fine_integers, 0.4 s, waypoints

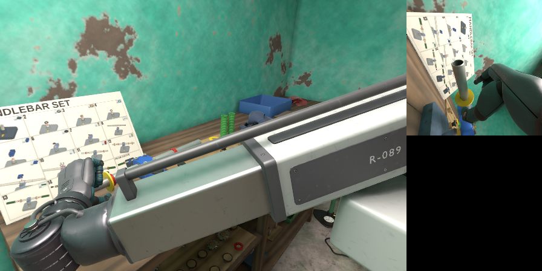R 505 477 137, 58 -65 -48, 75 19 64, 38, tips 15 8 122, 16 87 123, 7 36 87, -8 32 78, -18 32 70. Base. Camera -15 545 433, 77 -53 -36, -56 -83 2
50508,47703,13678,15294,14011,-161,3814,1513,801,12215,1554,8652,12265,659,3578,8654,-830,3181,7787,-1800,3218,6964,0,0,0

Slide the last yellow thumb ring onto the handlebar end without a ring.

50927,46932,14598,15488,13999,-130,3774,1508,815,12216,1553,8672,12275,659,3576,8662,-829,3181,7780,-1791,3248,7072,0,3,1
